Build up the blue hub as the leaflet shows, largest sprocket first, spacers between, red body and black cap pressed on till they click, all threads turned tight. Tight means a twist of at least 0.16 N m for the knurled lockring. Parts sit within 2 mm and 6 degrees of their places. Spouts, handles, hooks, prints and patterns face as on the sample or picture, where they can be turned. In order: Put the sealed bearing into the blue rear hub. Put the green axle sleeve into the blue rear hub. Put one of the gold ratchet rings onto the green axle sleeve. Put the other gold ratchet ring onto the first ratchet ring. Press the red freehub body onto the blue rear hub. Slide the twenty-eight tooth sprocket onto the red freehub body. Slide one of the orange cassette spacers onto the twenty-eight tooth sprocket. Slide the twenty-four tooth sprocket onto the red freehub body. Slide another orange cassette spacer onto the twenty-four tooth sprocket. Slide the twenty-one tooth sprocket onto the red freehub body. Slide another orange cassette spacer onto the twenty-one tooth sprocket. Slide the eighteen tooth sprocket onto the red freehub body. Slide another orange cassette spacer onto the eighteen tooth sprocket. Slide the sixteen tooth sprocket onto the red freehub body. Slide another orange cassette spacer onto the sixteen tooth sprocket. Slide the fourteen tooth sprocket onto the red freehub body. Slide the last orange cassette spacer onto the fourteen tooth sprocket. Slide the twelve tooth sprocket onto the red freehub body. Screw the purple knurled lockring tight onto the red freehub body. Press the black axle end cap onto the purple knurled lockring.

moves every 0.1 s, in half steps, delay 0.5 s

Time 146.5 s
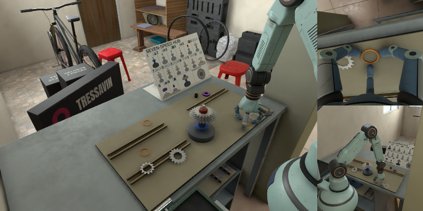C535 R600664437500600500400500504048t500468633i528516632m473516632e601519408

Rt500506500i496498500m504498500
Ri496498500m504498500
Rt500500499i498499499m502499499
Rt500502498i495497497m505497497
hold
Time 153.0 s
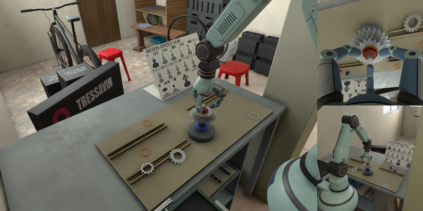C535 R545628423500600500400500504046t500469632i527516632m474515632e582500376

hold
Rt500498502i502501502m498501502
Rt500488510i511506510m488507510
Rt500474514i527516515m473516515
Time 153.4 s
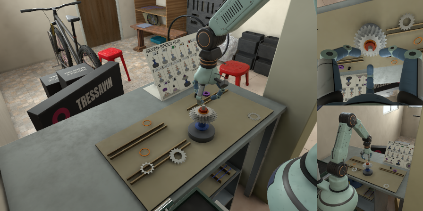C535 R545618423500600500400500504046t500469632i527516632m474515632e585497372

Rt500457511i535520512m465521512
Rt500465505i531518504m469518504
Rt500478499i519511499m481511499
Rt500491498
hold
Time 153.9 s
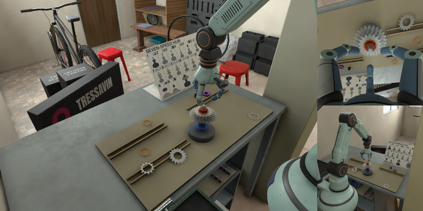C535 R545618423500600500400500504062t500461639i534520639m466520639e585497372

hold
hold
R500496500t500513501i490494500m510494500
R498494500t500513500
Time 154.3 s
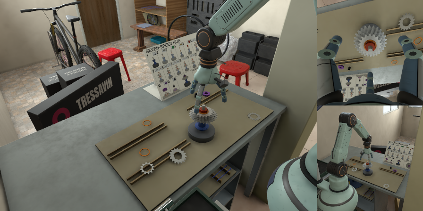C535 R545618423500600500400500504142t500420647i569540647m430541647e585497372

R495490495502498500500t500511499i491495499m509495499
R492488488504496501500t500506499i491495499m508495499
R486490481503494503500t500505500i490494500m509494500
R479494473503492503500t500505500i489494500m510494500
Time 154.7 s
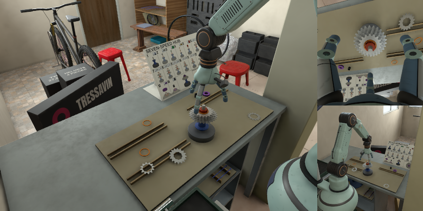C535 R545618423500600500400500504142t500418646i570541647m429541647e585497372

R475496466505492503500t500506500i489494500m510494500
R472498459507490504500t500507500i490494500m510494500
R469500456507488506500t500508500i490494500m510494500
R469504456507488506500t500508500i490494500m510494500
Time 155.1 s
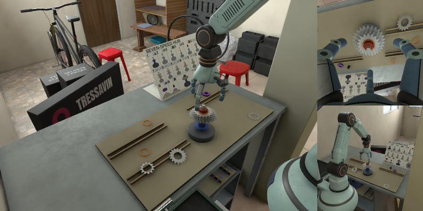C535 R544616422500600502400500502119t500433646i558534646m442534647e586496370

R468512458507488506500t500509500i496497500m509495500
R470520459507488506500t500509500i496497500m504498500
R472526461507490504500t500511500i497498500m503498500
R475530466505492503500t500501500m503498499
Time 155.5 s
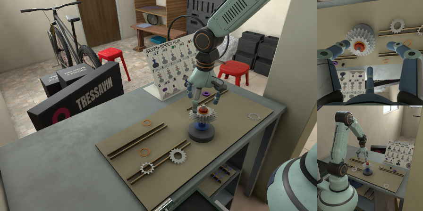C535 R539615415497600506400498496094t500440646i545526646m454527647e586494365

R476536468503492503500t500505499i490495498m510494498
R478540471503494503500t500502500i498499500m502499500
R481544473503494503500t500508499i493496499m506497499
R482544478503494503500t500503501i504502501m496503501
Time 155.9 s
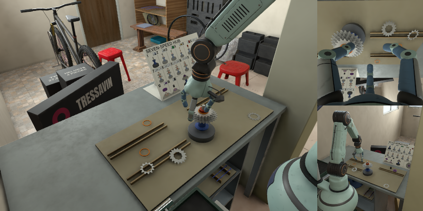C535 R532617406493599511401494486073t500451646i537521647m464521647e585493361

R482546478503494503500
R483546476503494503500
R483546476503494503500m498501500
R485546476503494503500
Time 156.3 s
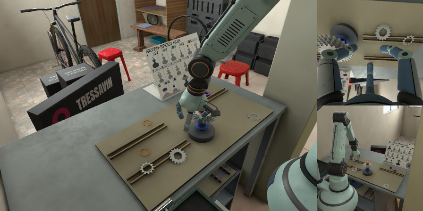C535 R526626398490598515402493480059t500458646i531518646m469517646e579496361

R486546479503494503500
R485544482503494503500
R487542487502496502500
R490536492
